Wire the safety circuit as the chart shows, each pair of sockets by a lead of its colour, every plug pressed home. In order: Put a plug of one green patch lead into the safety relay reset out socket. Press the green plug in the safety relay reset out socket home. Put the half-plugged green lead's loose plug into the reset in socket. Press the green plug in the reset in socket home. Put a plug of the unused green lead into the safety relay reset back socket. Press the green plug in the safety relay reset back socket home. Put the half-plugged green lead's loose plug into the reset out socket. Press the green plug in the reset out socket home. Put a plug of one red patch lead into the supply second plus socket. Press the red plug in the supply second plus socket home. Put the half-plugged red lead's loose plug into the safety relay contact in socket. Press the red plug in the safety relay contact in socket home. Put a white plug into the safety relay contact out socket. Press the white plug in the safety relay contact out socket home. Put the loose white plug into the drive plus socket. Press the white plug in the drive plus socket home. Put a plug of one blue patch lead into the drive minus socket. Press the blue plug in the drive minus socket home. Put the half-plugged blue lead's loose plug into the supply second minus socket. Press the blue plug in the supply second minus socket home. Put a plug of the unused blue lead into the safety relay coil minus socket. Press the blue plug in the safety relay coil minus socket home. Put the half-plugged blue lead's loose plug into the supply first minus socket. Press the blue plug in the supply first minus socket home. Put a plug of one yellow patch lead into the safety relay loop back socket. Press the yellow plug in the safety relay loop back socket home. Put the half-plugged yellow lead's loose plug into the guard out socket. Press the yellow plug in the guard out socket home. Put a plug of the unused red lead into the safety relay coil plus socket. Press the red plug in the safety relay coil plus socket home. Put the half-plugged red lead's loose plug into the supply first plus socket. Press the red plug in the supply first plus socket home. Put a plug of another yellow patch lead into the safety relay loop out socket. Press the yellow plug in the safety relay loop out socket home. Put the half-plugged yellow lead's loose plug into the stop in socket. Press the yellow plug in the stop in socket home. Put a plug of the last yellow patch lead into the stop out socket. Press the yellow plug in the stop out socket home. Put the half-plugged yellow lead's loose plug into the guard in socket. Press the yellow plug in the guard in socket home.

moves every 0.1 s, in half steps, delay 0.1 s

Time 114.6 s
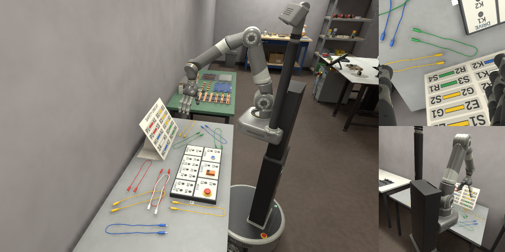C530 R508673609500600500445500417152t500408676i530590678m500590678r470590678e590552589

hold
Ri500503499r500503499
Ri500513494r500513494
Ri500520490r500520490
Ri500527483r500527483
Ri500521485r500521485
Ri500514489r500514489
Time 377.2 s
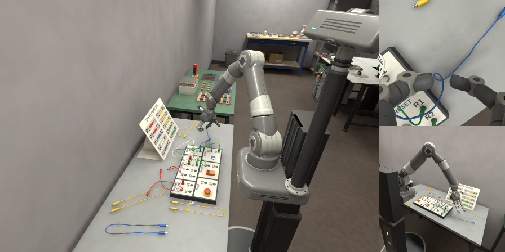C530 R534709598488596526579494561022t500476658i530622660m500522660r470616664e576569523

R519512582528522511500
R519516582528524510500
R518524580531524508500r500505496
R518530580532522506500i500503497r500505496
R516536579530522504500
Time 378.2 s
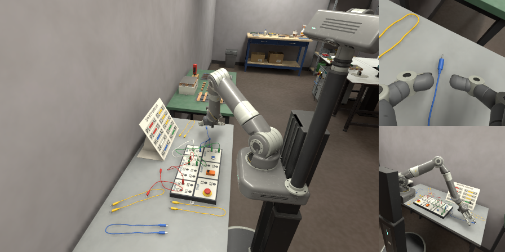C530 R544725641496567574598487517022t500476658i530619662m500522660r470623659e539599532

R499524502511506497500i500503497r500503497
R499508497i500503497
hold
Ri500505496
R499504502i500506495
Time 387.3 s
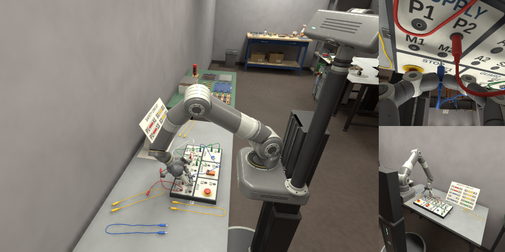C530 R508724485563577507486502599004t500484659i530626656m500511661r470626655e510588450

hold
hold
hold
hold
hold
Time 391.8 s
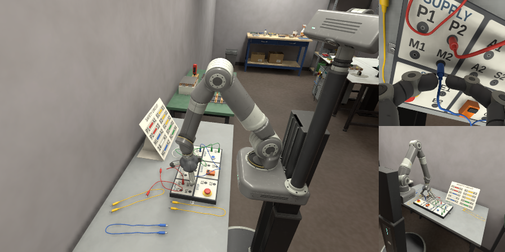C530 R509725485514599502486500599009t500483658i530625657m500515660r470624657e530566461

Rt500504500m500495500
Rt500504500m500495500
Rt500504500m500495500
Rt500502498i500499501m500495497r500499501
Rt500503498i500498502m500494497r500497503
R500502500i500497503r500496504
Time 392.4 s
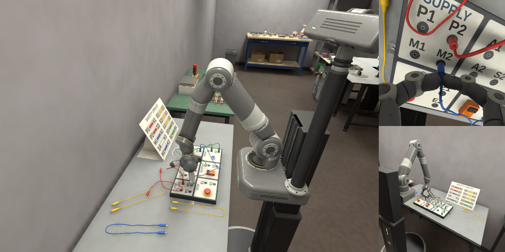C530 R509725485514599502486500599000t500486658i530625657m500510660r470624658e530566461

R500508500500498500500
R502516501i500498502r500499501
R502522501t500504498i500498502m500493497r500499500
R503524499500500500500t500505498i500498502r500499500
R503528499m500491497r500499501
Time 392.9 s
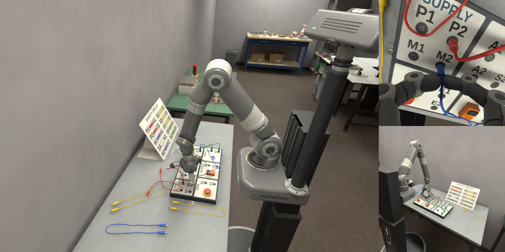C530 R509727485514599502485500599002t500486656i530621660m500511659r470620661e529567462

R502532501t500506499i500498501m500490497r500496503
R499528502
Rt500507499m500489497r500497502
Ri500502498m500488497r500498502
hold
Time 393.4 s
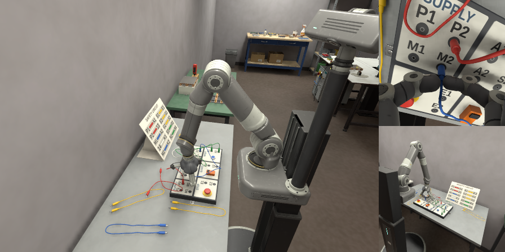C530 R510729485513599502485500599002t500486655i530614666m500511657r470616664e527568462

R499522502i500505496m500487497r500497502
R499512502t500504501m500492499r500501499
R502502501500500500500t500496503m500502502r500507494
R502502501t500491502i500505496m500510502r500511491
R502498501t500490502i500505496m500512502
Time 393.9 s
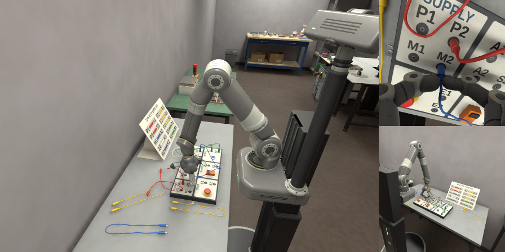C530 R509728485513599502485500599004t500485656i530615665m500511658r470618662e529567462

R500472500i500505496
R497442497499498497500i500505496m500504501
R485434480497488491500t500499500i500505496m500501500
R472440463496480482500i500505495
R458456448493476477500
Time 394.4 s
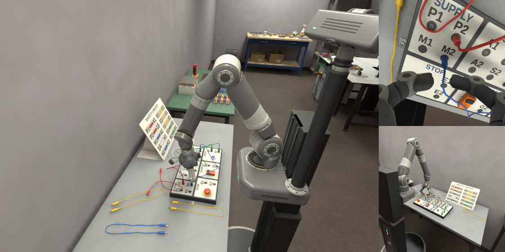C530 R508716482517599501479502598023t500476657i530621660m500522660r470624657e536562459

R451472437491476476500i500504496
R448482434491476478500i500503497
R447488432489476477500i500503497
R447496432489476477500
R448500434488478479500i500503497
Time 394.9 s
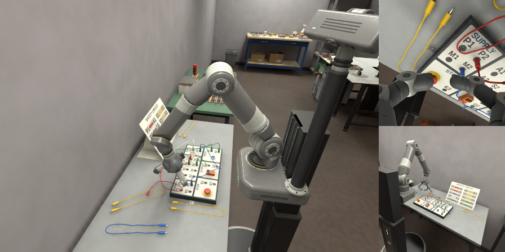C530 R494709465538593500459517590023t500476657i530619662m500522660r470624657e530567452

R453502438487480481500i500503497
R461504447484478484500i500503497
R478504471472456490500i500503497
R494502494458432499500i500503497
R501500503453422503500
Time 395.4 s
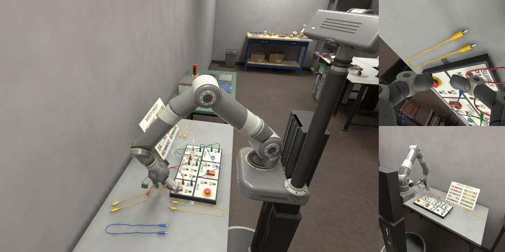C530 R485710452551586499436539566023t500476657i530616664m500522660r470624657e518578450

R502500501453420503500i500505496
R500502500453420501500i500506495
R500500500453420501500
R499500502453420503500i500505496
R499500502453420503500i500505496
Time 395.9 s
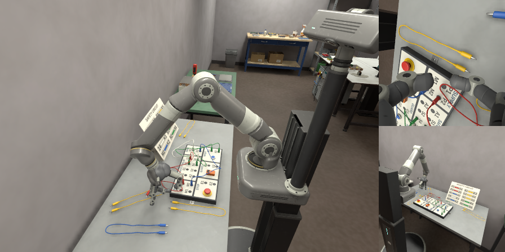C530 R485710452551586498415549481023t500476657i530619662m500522660r470624657e517578460

R500500500453420501500i500505496
R500500500453420501500i500503497
R500500500453422501500
R499500497456426500500
R484504478468448495500
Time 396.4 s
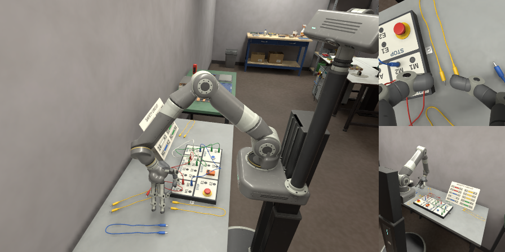C530 R485710452551586498459522411023t500476657i530624658m500522660r470624657e517579470

R468510458481474487500
R457516446487482483500
R455520440487482483500
R457522439485484482500
R456528441484484480500
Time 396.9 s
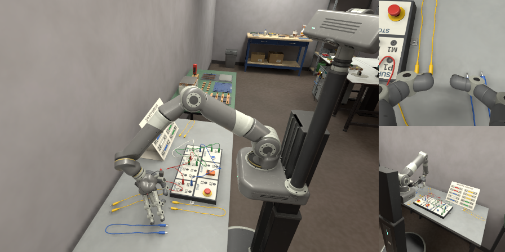C530 R474714437564577497488506401023t500476657i530624657m500522660r470624657e503599467

R457538446483484482500
R460546449483484482500
R470550458482486484500
R479554470484488486500
R486550485487492489500
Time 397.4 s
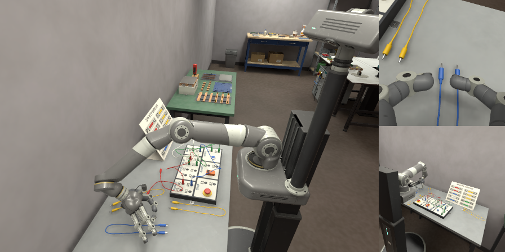C530 R465724425576565495502491400023t500476657i530624657m500522660r470624657e494626457

R494538494491494490500
R499520497
hold
hold
hold
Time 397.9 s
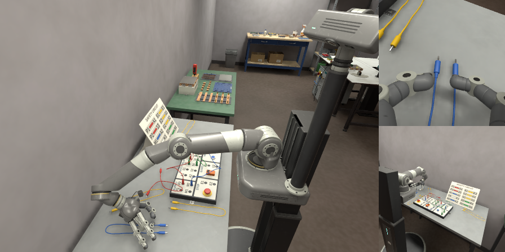C530 R464731423579561495505485401023t500476657i530624657m500522660r470624657e493643452

hold
R499500502
hold
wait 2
R514514503500502500500
R528530503500504500500
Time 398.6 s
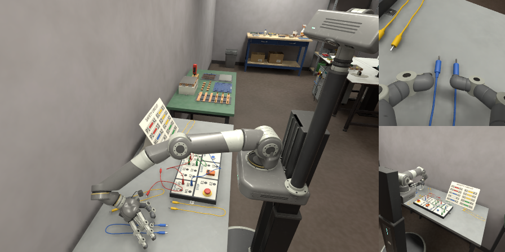C530 R464731423579561495505485401023t500476657i530624657m500522660r470624657e493643452

R531532502500504500500
R525528500499504502500
R519524500499506502500
R514518503
R508512503
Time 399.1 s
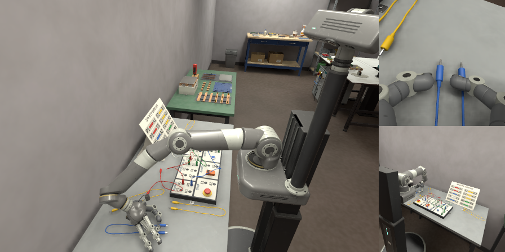C530 R471739424579561492501486401023t500476657i530624657m500522660r470624657e492640457

R502508501
hold
R500504500498500499500t500500501
hold
hold
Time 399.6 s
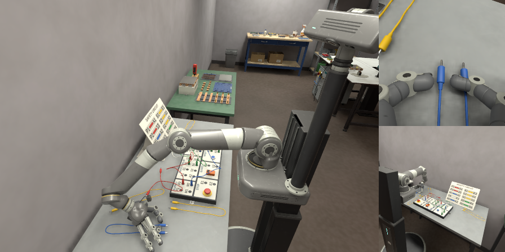C530 R472740424579561491500486401022t500476657i530624657m500522660r470624657e492640457

Rt500505501m500495500
hold
Rm500495500
R503504499498500499500t500504500m500495500
Rm500495500
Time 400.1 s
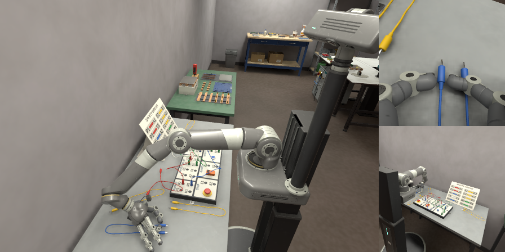C530 R472740424579561491500486401014t500480658i530624657m500517660r470624657e492640458

Rt500503500m500495500
Rt500504500m500495500
Rt500504500m500495500
Rt500501500m500500499
Rt500507495i500497503m500486491r500497503
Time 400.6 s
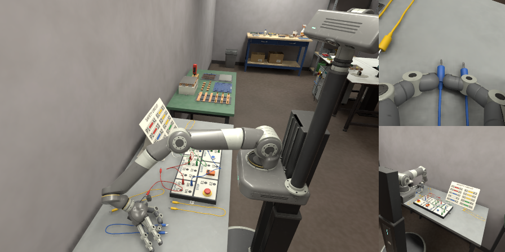C530 R472740424579561491499486401005t500484658i530624657m500512661r470625657e492640458

Rt500516489i500493506m500474481r500493506
Rt500522484i500493506m500465471
R500500500i500492506r500493506
R502494501t500523483i500492506m500464471r500492506
R502482501i500492506r500492506
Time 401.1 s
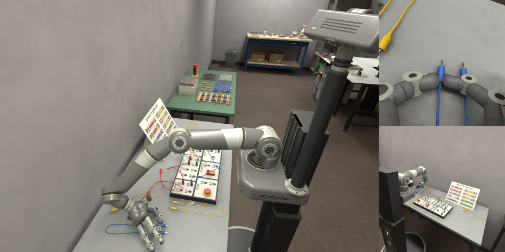C530 R472740424579561490499485401004t500484658i530616664m500511660r470620661e492640458

R500468500i500492505r500492506
R500460500t500523484i500492505m500466473r500492505
R500456500t500520486i500492505m500470477r500492505
R500466500t500517489i500492505m500475482r500492505
R500484500t500513491i500491505m500479486r500492505
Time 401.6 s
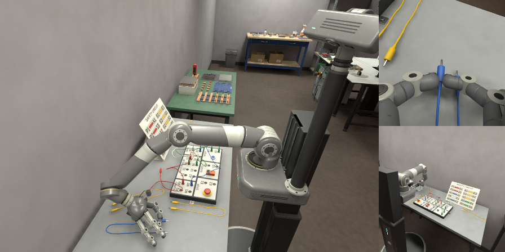C530 R472731424579561490500485401004t500484659i530604672m500511661r470607670e493632459

Rt500512492i500495503m500481488r500492505
Ri500498501r500494503
Rr500498501
Ri500502499
Ri500501499r500499500
hold
R503500499
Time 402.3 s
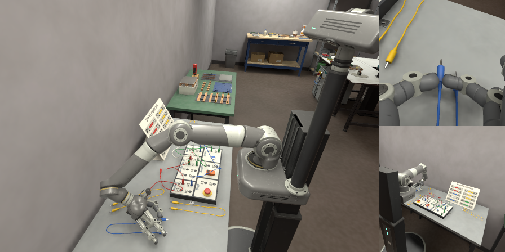C530 R472730424579561490500485401004t500484659i530599675m500511661r470598675e493631459

Ri500499500r500498500
hold
Ri500498501
Ri500509495r500508496
Ri500521487r500519489
Ri500521486r500522487
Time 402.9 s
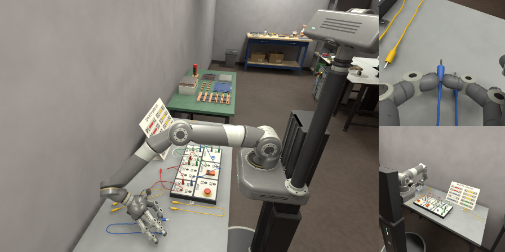C530 R472730424579561490500485401004t500484659i530602673m500511661r470599674e493631459

Ri500520485r500519487
Rr500514490
Rr500509492
hold
hold
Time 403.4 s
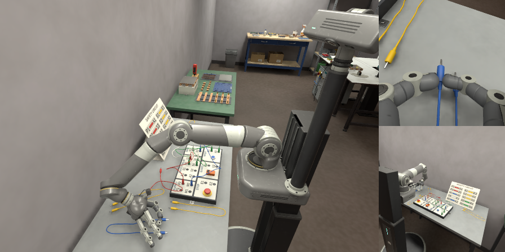C530 R472730424579561490500485401004t500484659i530625656m500511661r470624658e493631459

hold
hold
R501484503500510506500
R503466505502520513500
R504454512502528518500
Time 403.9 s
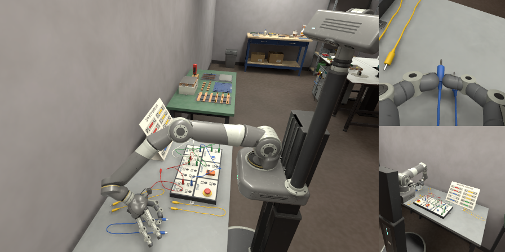C530 R472728424576563487495485401004t500484659i530626656m500511661r470626655e493628461

R508452513504532518500
R509452516506532519500
R510452520506532519500
R514456526506530519500
R516460528507530517500
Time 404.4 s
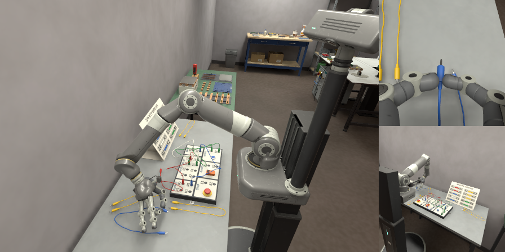C530 R474715428557577471469487406004t500484659i530626656m500511661r470626655e503600475

R518462529509532516500
R519464532511532516500
R520468534511530516500
R521470537512530515500
R521474537513530513500
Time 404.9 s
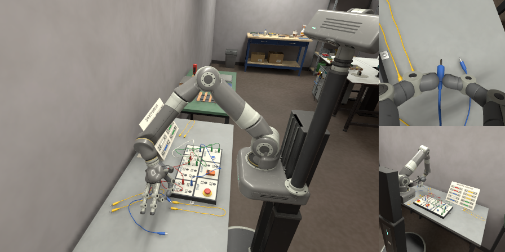C530 R479706437533588465443489418004t500484659i530626656m500511661r470626655e521577481

R521476539515528513500
R523478539516528514500
R523480539517530512500
R525482540515530511500
R523484539518530510500
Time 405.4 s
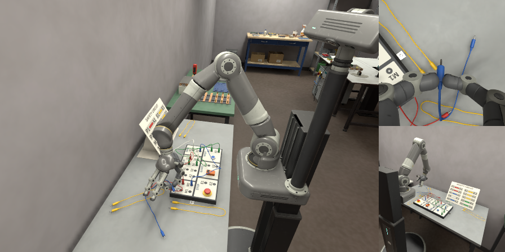C530 R485699449510596473421491439004t500484659i530626656m500511661r470626655e543559477

R523486539518530508500
R523488539518530508500
R524490542521530507500
R524492542521530505500
R523494539520530504500
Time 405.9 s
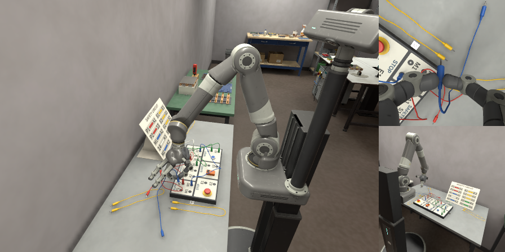C530 R491697460498599488408493461004t500484659i530626656m500511661r470626655e555552470

R523496539520528504500
R524496542522528503500
R522498541523530501500
R522500541522530499500
R521502543522530499500
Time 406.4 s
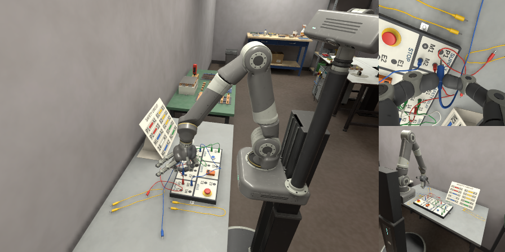C530 R497696472494599508401494488004t500484659i530626656m500511661r470626655e563549464

R521504543522530497500
R520506542523530495500
R520508542523530495500
R520510542523530495500
R520512542522530492500
